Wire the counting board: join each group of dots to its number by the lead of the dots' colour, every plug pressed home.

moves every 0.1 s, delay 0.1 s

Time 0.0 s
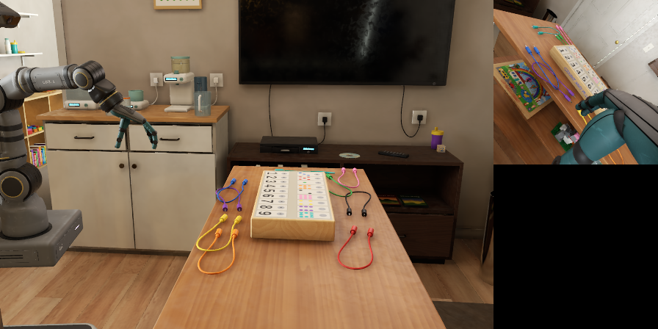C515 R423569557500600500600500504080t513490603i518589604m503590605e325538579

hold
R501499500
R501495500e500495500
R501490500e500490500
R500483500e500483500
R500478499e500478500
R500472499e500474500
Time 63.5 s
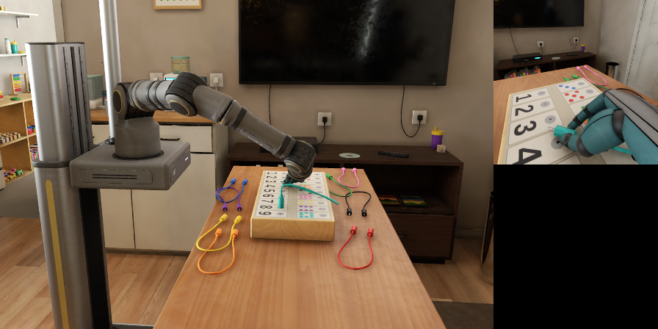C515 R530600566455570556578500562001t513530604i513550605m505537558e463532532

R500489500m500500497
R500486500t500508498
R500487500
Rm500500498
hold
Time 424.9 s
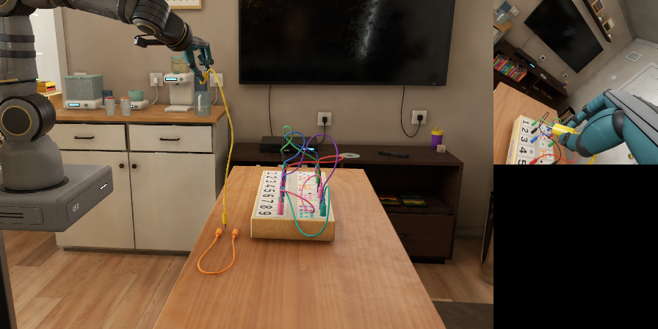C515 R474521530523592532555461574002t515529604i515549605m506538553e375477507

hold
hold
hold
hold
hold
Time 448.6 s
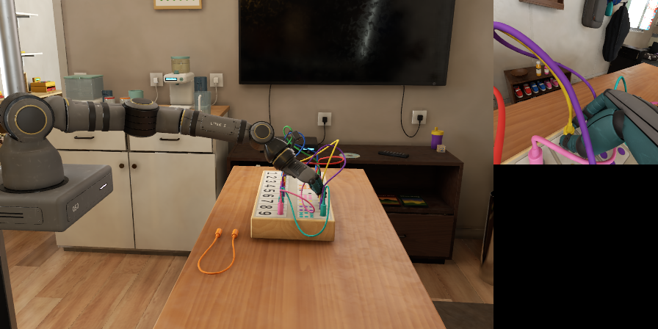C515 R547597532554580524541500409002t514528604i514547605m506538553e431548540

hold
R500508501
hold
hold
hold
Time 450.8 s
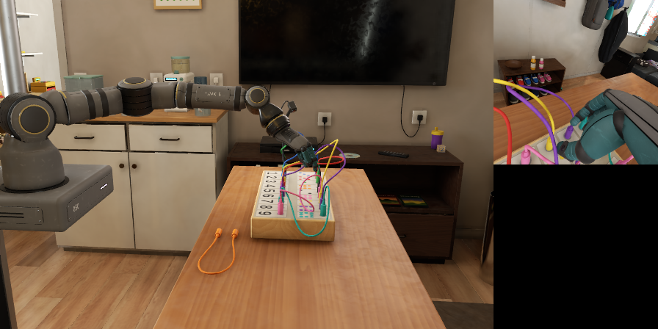C515 R539578533542589519541500409016t513519605i513559605m506537562e428535545

hold
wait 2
R500499499
R500496500
R500494500499500501500
R499492500
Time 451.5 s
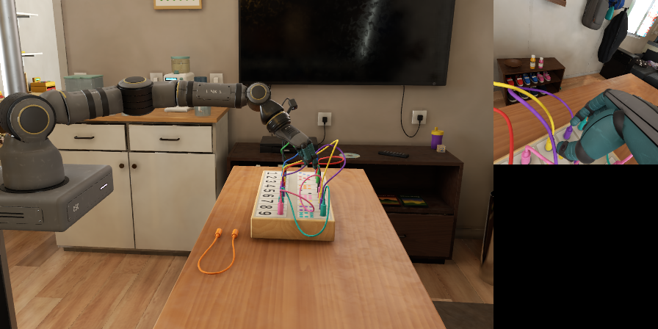C515 R539576533541589519541500409016t513519605i513559605m506537562e428535545

R499492500
R499491501500500501500
R500491501500500501500
R500492500
R500492500500500501500
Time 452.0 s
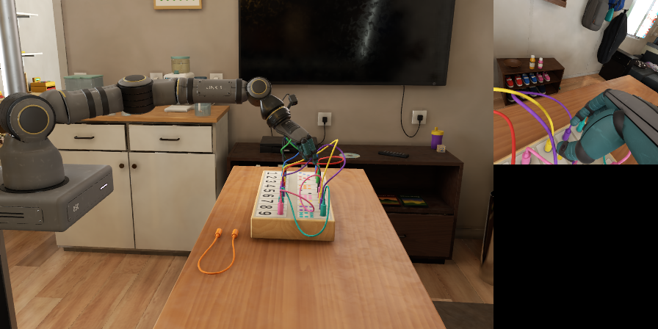C515 R539573534540590518541500409016t513519605i513559605m506537562e429534544

R500492501500500501500
R499491501
R499492500499500501500
R500492500499500501500
R500492500
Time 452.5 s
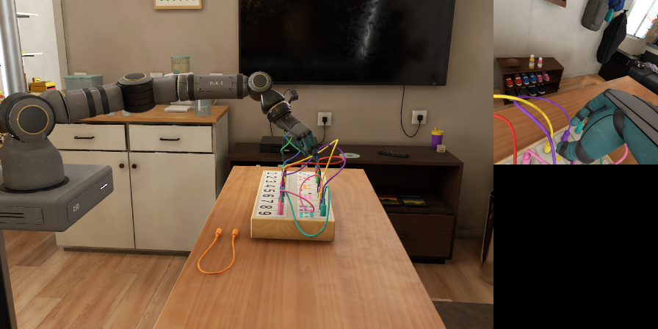C515 R539570535539591517541500409016t513519605i513559605m506537562e430533542

R500492500500500501500
R500491500500500501500
R499492500
R499493500500500501500
hold
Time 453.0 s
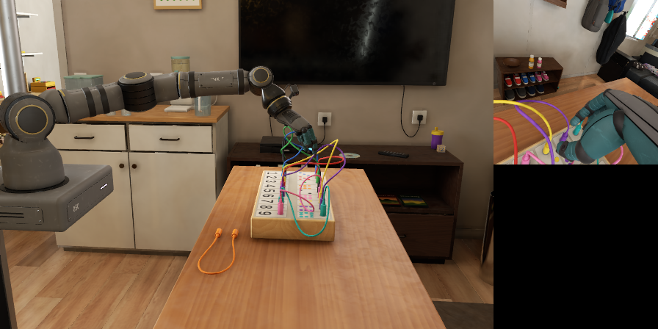C515 R539567535537591517541500409016t513519605i513559605m506537562e431532540

hold
hold
R500499499
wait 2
R493498494501496498500
R484498488502491496500
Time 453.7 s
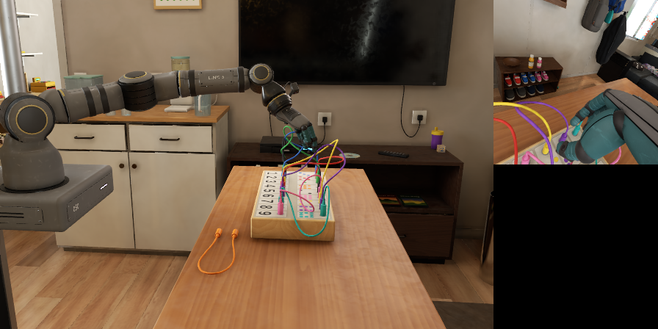C515 R539566535537592517541500409016t513519605i513559605m506537562e431531540

R472497480504486494500e459466543
R463498473504483492500e456453532
R458499468505481492500e459439510
R455501465505480492500
R457503467505481493500
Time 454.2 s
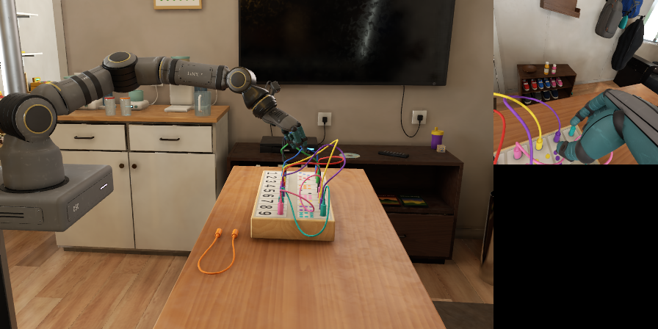C515 R530565529540587529557501418016t513519605i513559605m506537562e417518552

R461504471505482494500
R464501475505483495500e483439421
R465497476505483495500
R466495476505483495500
R465496474506481494500
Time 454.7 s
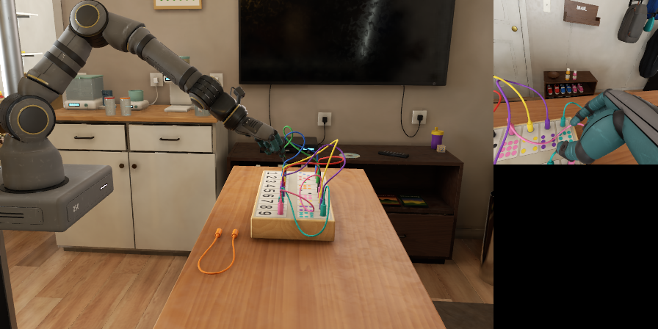C515 R514566518539580545575501434016t513519605i513559605m506537562e409490528

R463497472508480494500
R461499469509479494500
R459502468510478495500
R460514469510479495500
R463529472509480496500
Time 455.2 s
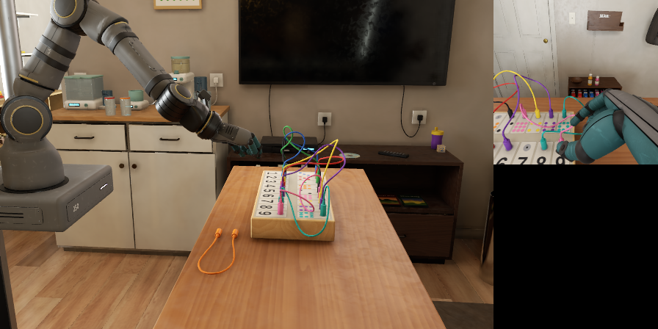C515 R497565506529571564591500458016t513520605i513559605m506537562e406485515

R468546476508482498500
R474557480507485499500
R478562483506488499500
R480564485506489499500
R482562488505491499500
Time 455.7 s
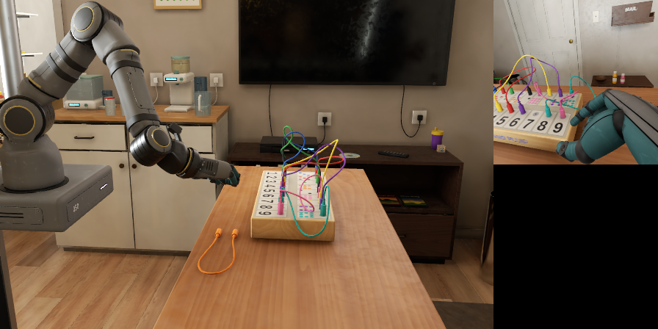C515 R485583498516563576598500479016t513520605i513559605m506537562e424499507

R484559491505492499500
R488551499503494500500e524543485
R492542508502495500500e518535494
R497532516501497500500
R499523519
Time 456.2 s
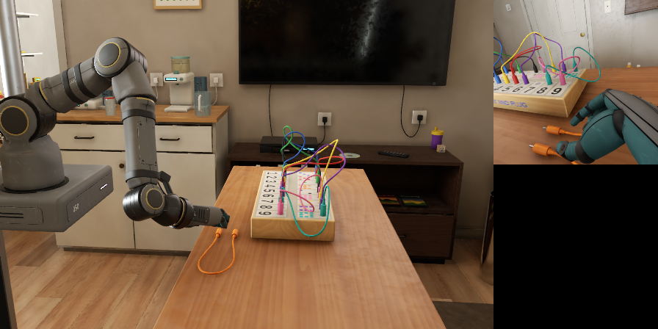C515 R480603496509559580599500488016t513520605i513559605m506537562e432514501

R501514515
R501507509
hold
hold
hold
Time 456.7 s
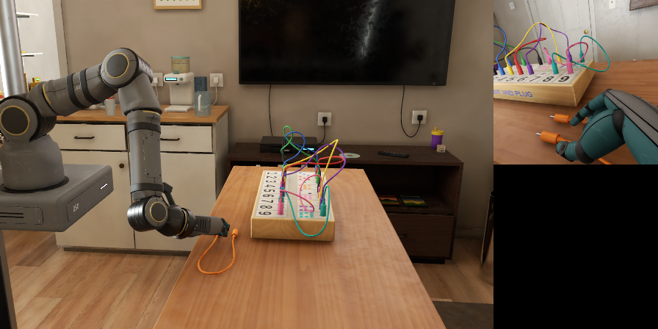C515 R480609502508559581599500490016t513520605i513559605m506537562e434518503

R501504506
R501508512
R502511517
R502511517500501500500
R502510515
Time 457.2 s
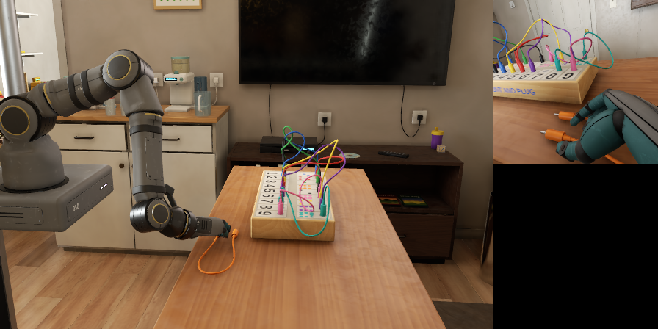C515 R480612505508559581599500490016t513520605i513559605m506537562e435519504

R501508511
R501505507
hold
hold
R500500500
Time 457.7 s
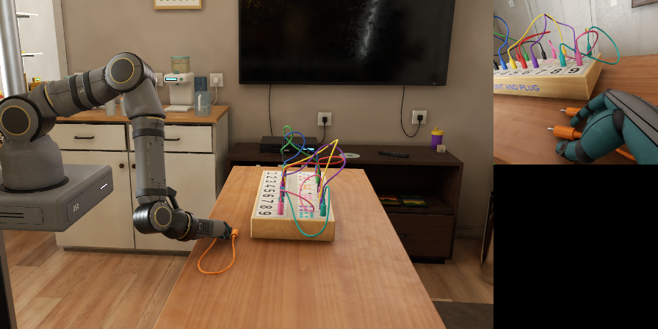C515 R481614509509559581599500489016t513520605i513559605m506537562e436520505

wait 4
R500500500
Rt499500500
hold
hold
Rt500505500i500495500
hold
Rt500505500i500495500
Rt499505500i500495500
R500500500t499505500i500495500
Rt499505500i500494500
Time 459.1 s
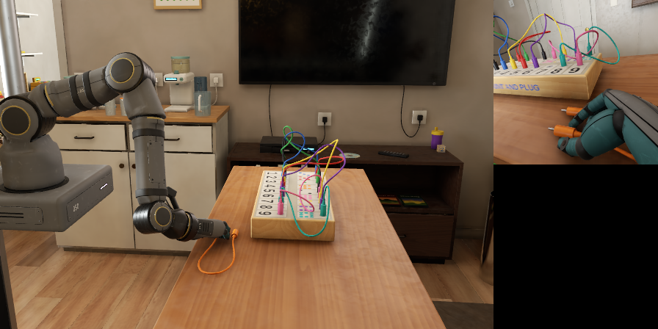C515 R481614509509559581599500489007t514525605i513554606m506537562e436520505

Rt499505500i500494500
Rt500505498i501495498
Rt500512496i502489496m500500498
Rt501518492i503483492m500500497
Rt500514495i502487495
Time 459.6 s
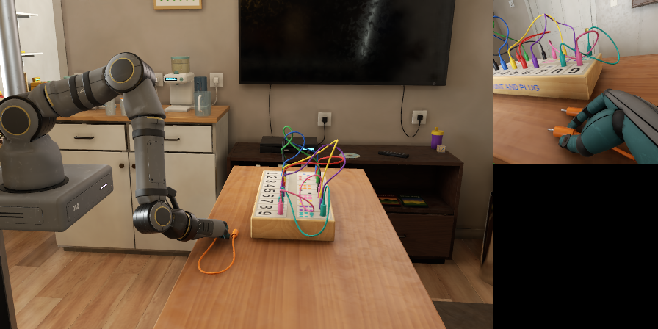C515 R481614509509559581599500489003t513528605i513550606m506537562e436520505

Rt500508497i501492497m500500497
hold
Rm500500497
hold
hold
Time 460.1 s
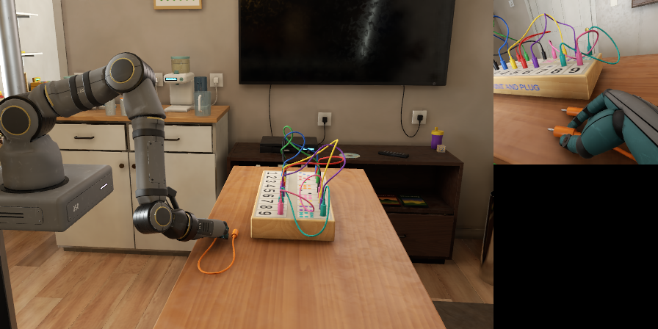C515 R481614509509559581599500489002t513528604i513550605m506537557e436520505

R500499500m500500497
R500496500
R500492500
R500486499i501493498m500501498
R500486499
hold
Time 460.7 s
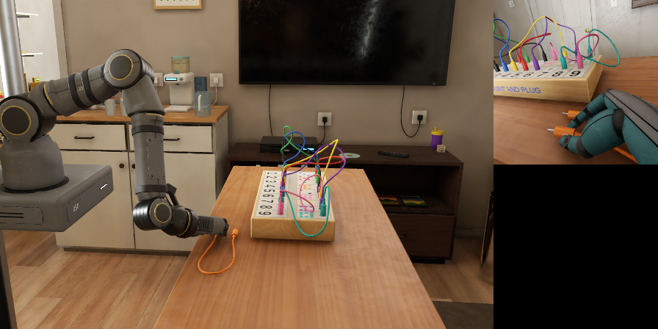C515 R481611509509559580599500489003t513528604i513550605m506538553e434517506

R501495500
hold
R500499500
hold
R500497500t502510497i501490497
R500486500t502513496i502487495
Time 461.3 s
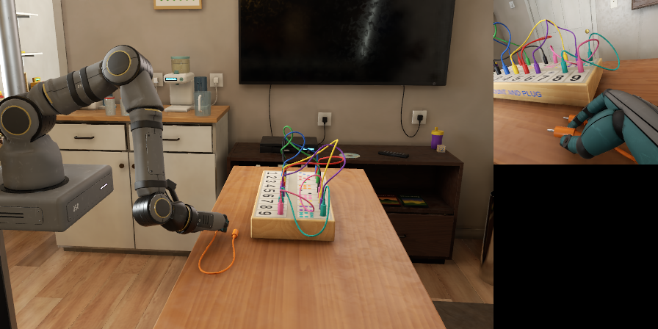C515 R481610509509559580599500489003t512528604i513550605m506538553e434516506

R501471500499500500500t503514496
R502454503495499499500t503515495i503487495e478461515
R505443505489498498500t503516494i503486494e468450521
R507436509484497497500t503519493i503483493e457444525
R509433511481497496500t503522491i502480491
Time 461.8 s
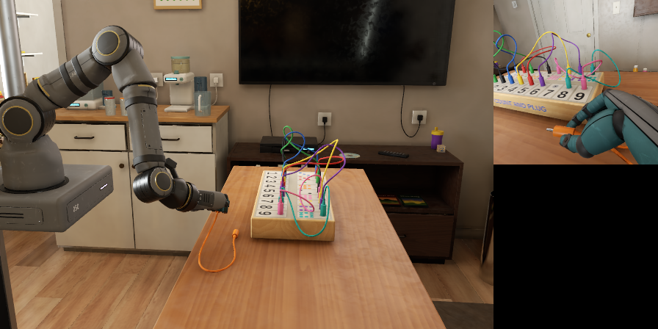C515 R482596510509564576599498490002t513529604i515549605m506538553e429506509

R509432513479497494500t504525489i503477488
R509433513479496493500t505527487i503474486
R509433513479496492500t506530485i505472484
R510434512479495491500i506473485
R510435512479495490500
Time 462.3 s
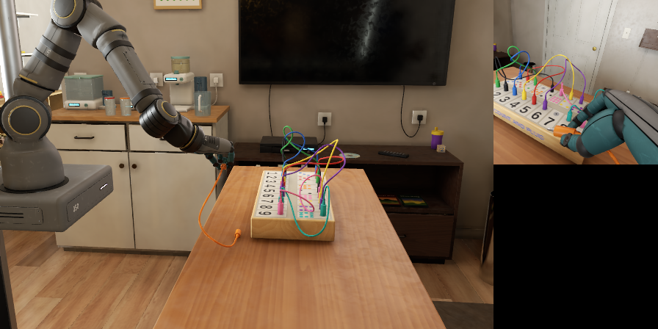C515 R485570515512582556599488497001t513529604i513548605m506538553e406485515

R510435512479494489500t505527487i505475487
R509436513480494489500t505526488i505476488
R509437513481493488500t504518493i503483493m500500499
R509439512482493488500t503514495i502488495
R508441511482493488500
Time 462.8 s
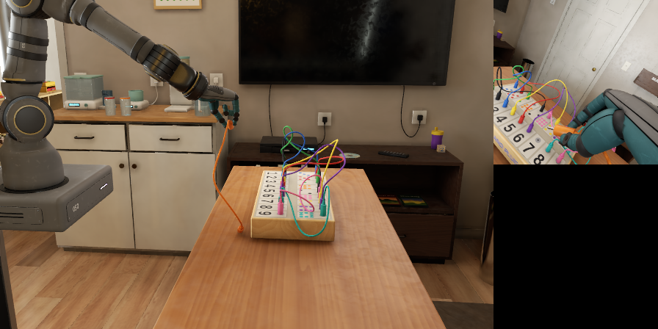C515 R489545519521592533596474510002t514529604i513549605m506538552e386478510

R507446508484492488500
R505451504485492489500
R502458500488490490500
R500465495490490491500
R497477489494489494500
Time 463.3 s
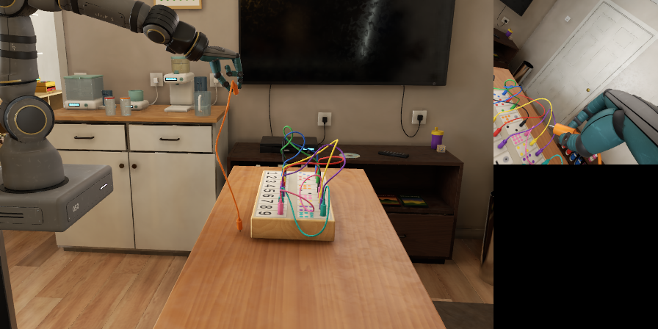C515 R492525521533593517589463528002t515529604i513549605m506538552e377477505

R495488483497489497500
R492496478499489499500t500514495m500500501
R490499474500488500500
R489500470500486500500
R488500467500485500500
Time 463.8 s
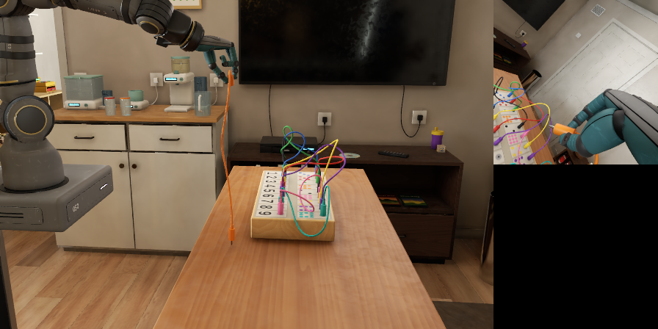C515 R489521514534592518582461542002t515529604i513549605m506538553e376477503

R487500466500484500500t501515494i503485494
R486499466500484500500t500514495i502487495
R487499467500484500500t501517494i503484494
R488499469500485500500t501520492i503481492
R490500473500487500500t502523490i504478490e532506511
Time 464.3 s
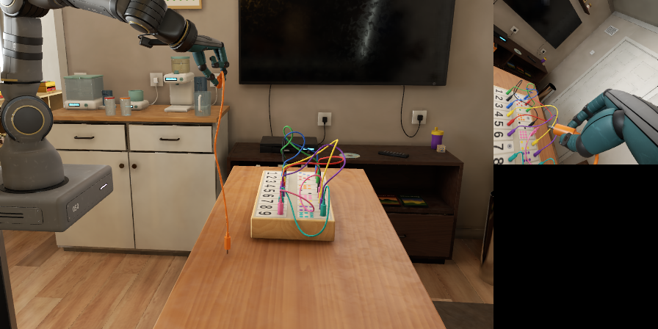C515 R484521501530592525571461559002t514529604i514549605m506538553e382477506

R491502477500489500500t503526488i504475487
R494509484497491497500t503528486i505473486
R498519492494492494500t503527487i505475487
R505531504490493490500t502520492i503481492m500500499
R512539514487494489500t501513495i502487495
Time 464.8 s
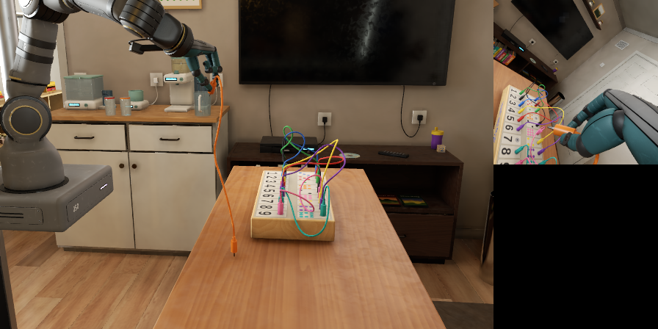C515 R481524494530592526560461570001t514530604i514549605m506538553e392479509

R522542525484495489500
R531541534482496491500t503517494i500483493
R537537540481496493500t504520492i503481492m500500501
R541535544480496494500t504523490i504479490e520509524
R542534545481497494500t504526488i505476488e523512528
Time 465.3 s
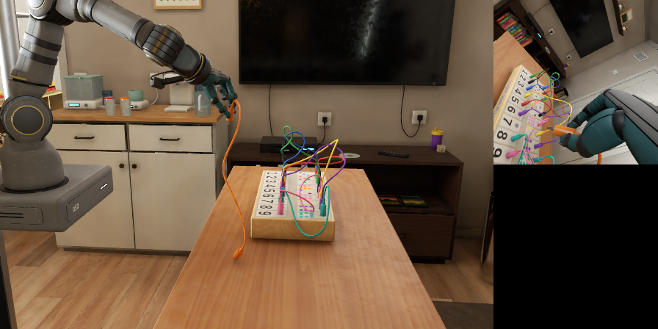C515 R491540505541591508550471581002t514529604i513549605m506538552e395480512

R542535544481497494500t504529486i506473486
R540539542483498494500t504530485i506472485
R538542540484498494500
R535547537486499494500t504529485i506472484
R533550535487499493500
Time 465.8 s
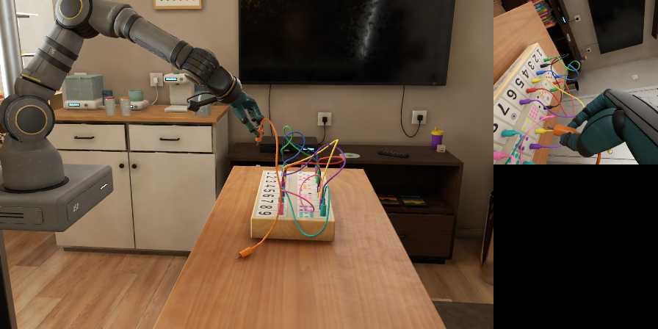C515 R507555521547587488545488589001t514530604i513549605m506538553e405486523

R530552532488500493500
R528553529489500494500e526532524
R523551524491500495500e524532522
R517549519493500496500e521531519
R511544511
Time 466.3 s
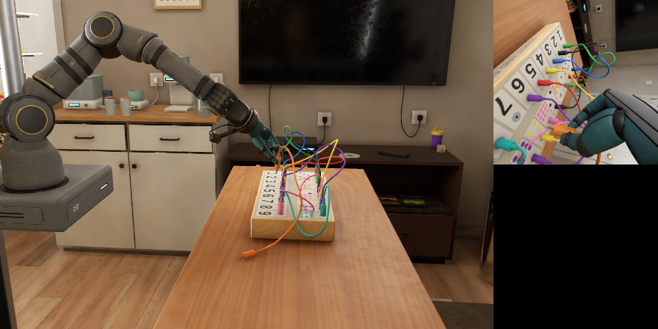C515 R519575533554580475544499590001t514530604i513549605m506538553e416498533

R506540506
R502533501
R501526500t503523490i504478489
R500516500t502515494i503485494m500500499
Rt502513495i502487495
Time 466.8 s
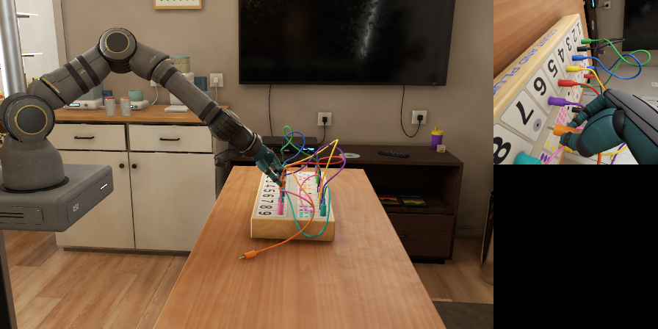C515 R521590535555579473544500590001t514530604i514549605m506538553e422508536

hold
hold
hold
hold
R501502499
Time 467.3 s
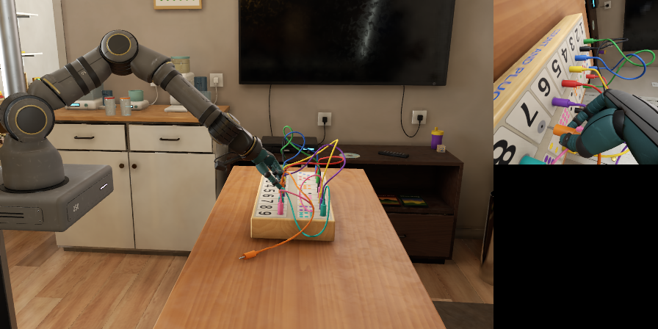C515 R521591535555579473544500590002t514529604i513549605m506538552e423508537

R502504498
R502506498t501513496i502488496m500500501
R501505499
R500505499
R500505499t501512496
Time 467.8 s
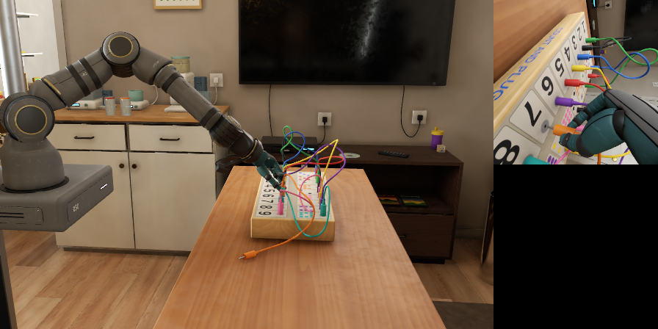C515 R521593535555579473544500590002t514529604i513550605m506538553e423509537

R500506499
R500507499
hold
hold
Rt502515495i502485494
